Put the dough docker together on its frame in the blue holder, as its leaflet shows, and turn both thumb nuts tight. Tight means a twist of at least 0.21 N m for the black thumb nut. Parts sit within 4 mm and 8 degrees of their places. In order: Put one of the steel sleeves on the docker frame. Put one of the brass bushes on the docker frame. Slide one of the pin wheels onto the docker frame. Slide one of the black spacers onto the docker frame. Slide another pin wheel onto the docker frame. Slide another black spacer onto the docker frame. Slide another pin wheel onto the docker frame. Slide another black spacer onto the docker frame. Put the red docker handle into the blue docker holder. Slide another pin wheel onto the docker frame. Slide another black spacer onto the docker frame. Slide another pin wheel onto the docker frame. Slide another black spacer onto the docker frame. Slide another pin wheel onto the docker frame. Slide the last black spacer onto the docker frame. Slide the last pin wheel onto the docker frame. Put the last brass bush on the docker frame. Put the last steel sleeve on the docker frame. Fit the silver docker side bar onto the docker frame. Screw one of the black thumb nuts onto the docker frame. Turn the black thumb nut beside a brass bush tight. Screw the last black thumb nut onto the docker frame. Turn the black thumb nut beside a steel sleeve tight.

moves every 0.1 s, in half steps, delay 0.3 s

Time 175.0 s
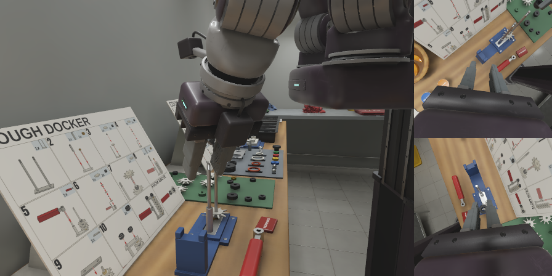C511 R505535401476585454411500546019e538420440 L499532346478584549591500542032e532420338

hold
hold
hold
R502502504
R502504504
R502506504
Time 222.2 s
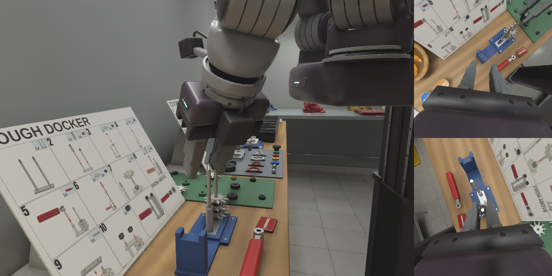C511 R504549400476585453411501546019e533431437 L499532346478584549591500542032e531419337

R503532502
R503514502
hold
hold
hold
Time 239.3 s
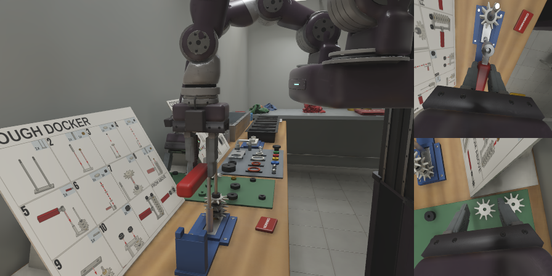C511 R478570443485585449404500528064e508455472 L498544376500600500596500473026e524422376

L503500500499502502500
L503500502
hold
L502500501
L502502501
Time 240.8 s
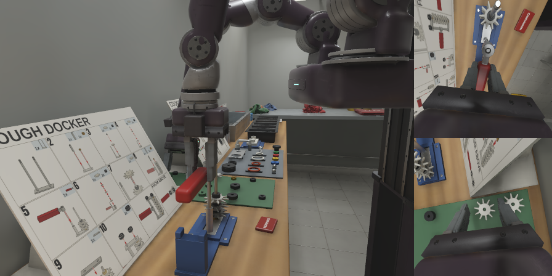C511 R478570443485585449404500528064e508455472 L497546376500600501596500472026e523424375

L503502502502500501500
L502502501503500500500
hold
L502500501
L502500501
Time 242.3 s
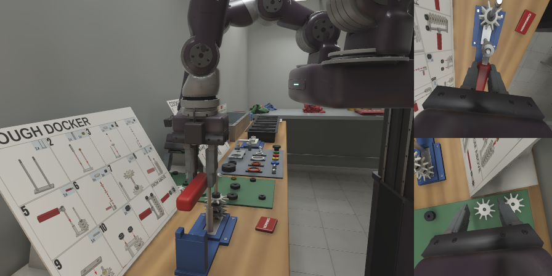C511 R478570443485585449404500528064e508455472 L498549376501600503596500472026e521426374

L504502501
hold
L503502502
hold
L502502501500498500500
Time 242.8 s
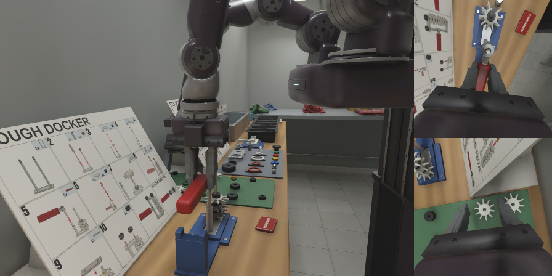C511 R478570443485585450404500528064e508455472 L498550376501600505596501472026e521427374

hold
L502500501502500501500
L502500501
L502502501
hold
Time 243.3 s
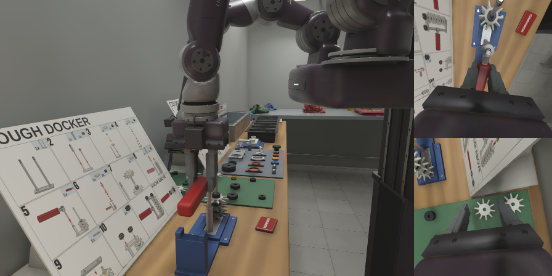C511 R478570443485585449404500528064e508455472 L498551376501600505596500473026e521428374

L502504501500498500500
hold
L502502501502500501500
L502500501503500500500
hold
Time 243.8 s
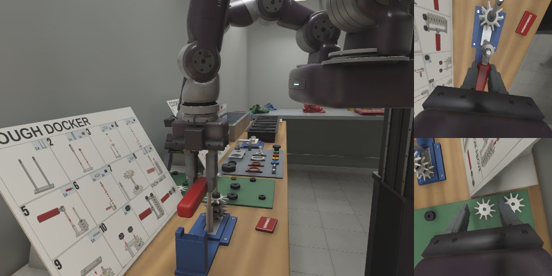C511 R478570443485585449404500528064e508455472 L498551376501600506596500473026e521428373

L504500501501500498500
L503498500500500500500
hold
hold
hold
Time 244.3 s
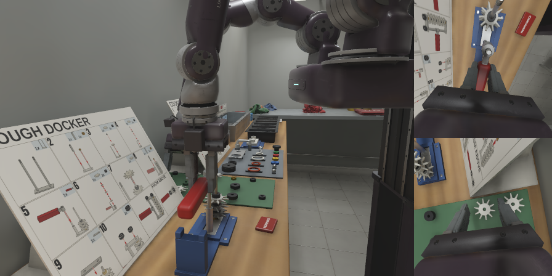C511 R478570443485585449404500528064e508455472 L498551376502600507596500473026e521429373

hold
hold
L502502501
L502506501
L503498500
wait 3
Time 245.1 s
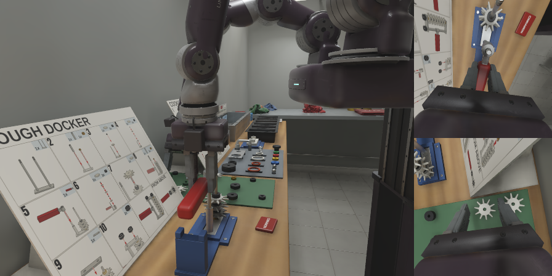C511 R478570443485585449404500528064e508455472 L498551376502600507596500474026e521429373

hold
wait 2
L503496500497500500500
L501494498492500501500
L502492497488500503500
L502492497486500505500
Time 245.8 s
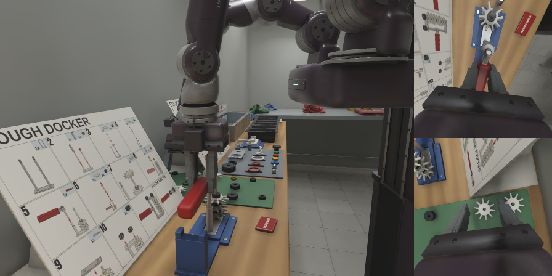C511 R478570443485585449404500528064e508455472 L498551376502600507596500473026e521428373

L503494500490500503500
L501498498493500502500
L501502498
L503508500
L503510500
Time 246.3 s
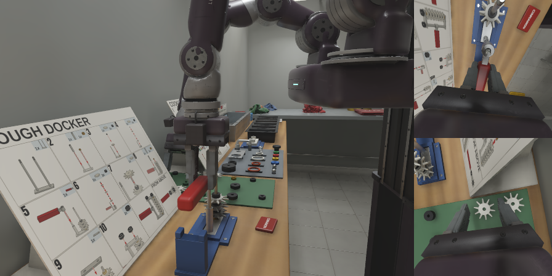C511 R478570443485585449404500528064e508455472 L498550376500600497597500474026e520426377

L501508498
L501508498
L503508500
L503510500
L501510498
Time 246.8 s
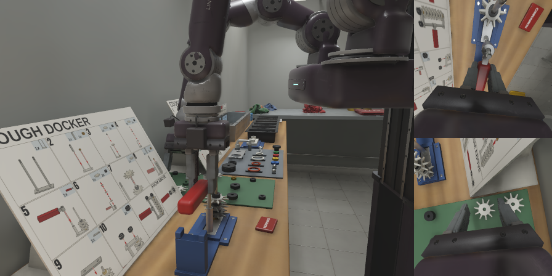C511 R478570443485585449404500528064e508455472 L498552376499600496597500474026e520428377

L501508498
L503508500
L503508500
L503508500
L501508498
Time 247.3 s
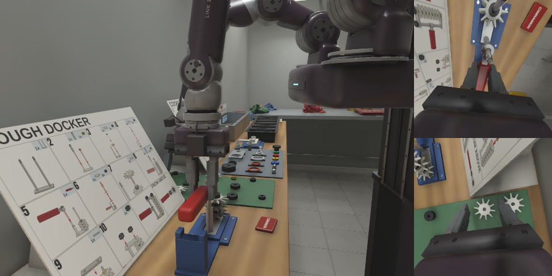C511 R478570443485585449404500528064e508455472 L498555376499600496597500474026e518431377

L503508500
L503510500
L501510498
L503508500
L503508500
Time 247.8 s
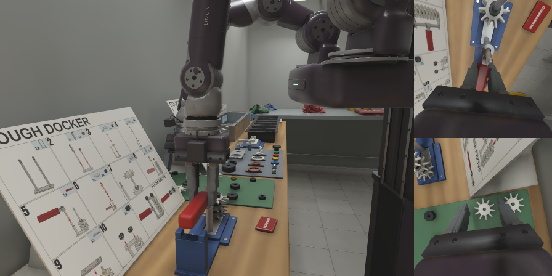C511 R478570443485585449404500528064e508455472 L498558376499600496597500474026e518434377

L501508498
L503508500
L503508500
L503506500
L503504500
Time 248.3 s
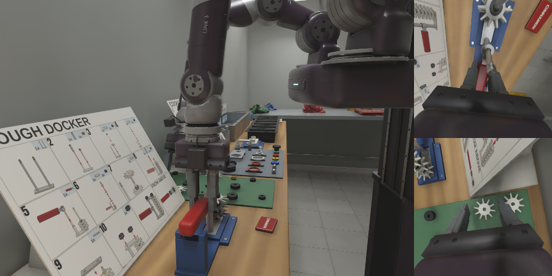C511 R478570443485585449404500528064e508455472 L498561376499600496597500474026e517437377

L503506500
L503506500
L503504500
L503498500
hold
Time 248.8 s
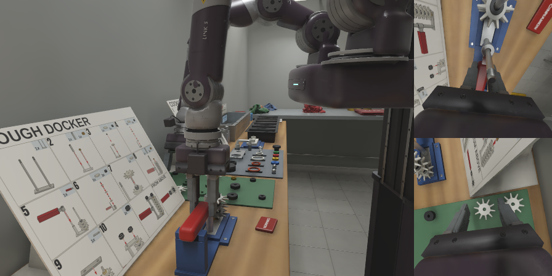C511 R478570443485585449404500528064e508455472 L498564376499600496597500474026e516439378

hold
hold
hold
hold
L503498500500502500516
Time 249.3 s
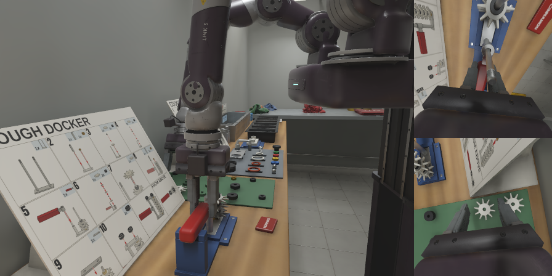C511 R478570443485585449404500528064e508455472 L498564376499600496597500474026e516439378

hold
L500498500499500502500
hold
R503504500 L500490500
R503518502 L502464501
R503530502500498500500 L501440498501500498500
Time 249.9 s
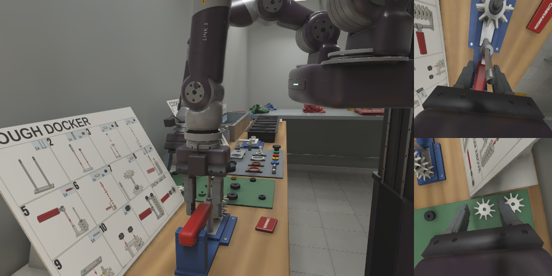C511 R478570443485585449404500528064e508455472 L498564376499600496596500473042e517439378

R504534501 L503430490502496494500
R503528502 L503434480505492491500
R502518501 L502454478511488483500
R503508500500500500478 L502476481514482476497
L500484480518480474500
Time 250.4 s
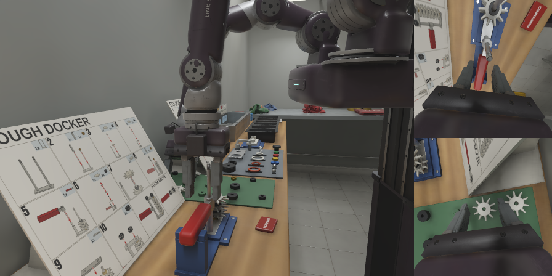C511 R478576443486585449404501527064e508461472 L498553375500600496597499475042e518429376

L503482474517478478500
L503478467518474486500
L504476462521472496500
L504476462520470500500
L504478462519470505497
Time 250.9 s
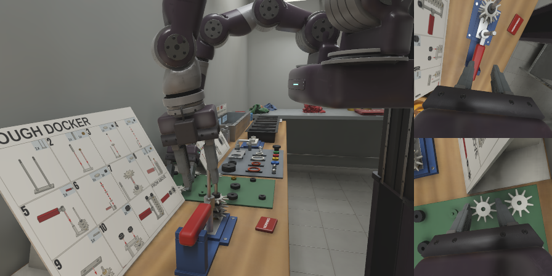C511 R478579444486585449404501527054e508463472 L498545369519598511598482490039e515425366

L504478462517472511500
L504478462514474514500
L503478464515474517500
L504478465516474518500
L504478462514474518500
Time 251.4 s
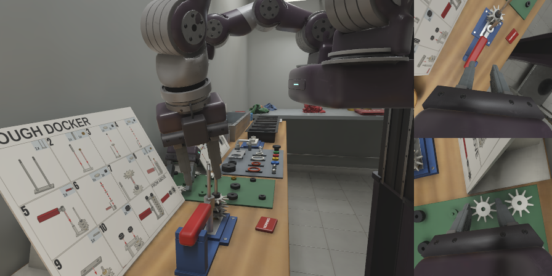C511 R478579443486585449404501527054e508463472 L499540359513594532598483511036e521423352

L503478467512476517497
L503484474510482516500
L504488482507488511500
L503494492503494505500
hold
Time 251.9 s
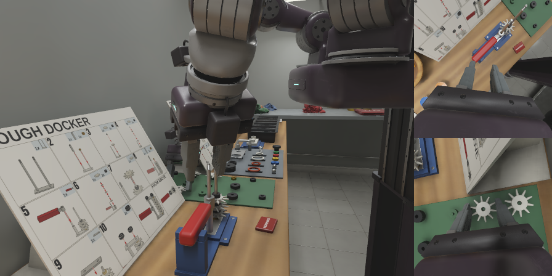C511 R478579443486585449404501527054e507463472 L499533348485587547593497536033e532421342

L502498501
hold
hold
hold
hold
hold
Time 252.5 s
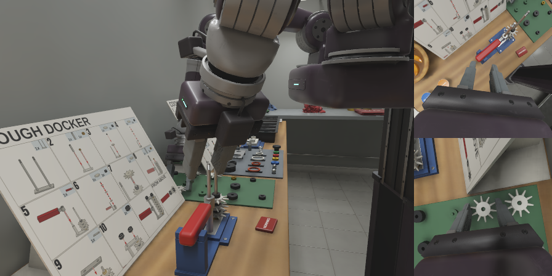C511 R478579443486585449404501527054e507463472 L499532345478585549591500541033e535422340

L502498504
L503498505
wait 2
R502478501
R503454500
R508430496
R516414490500500500500
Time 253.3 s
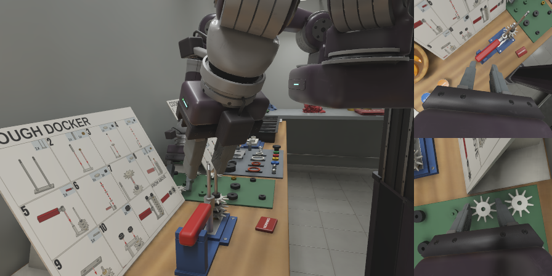C511 R478579443486585449404501527054e507463472 L499532346478585549591500541033e535422340

R527408478500506500500
R539410467498512499500
R548414459498512499500
R551420454498512499500
R548424449498514499500
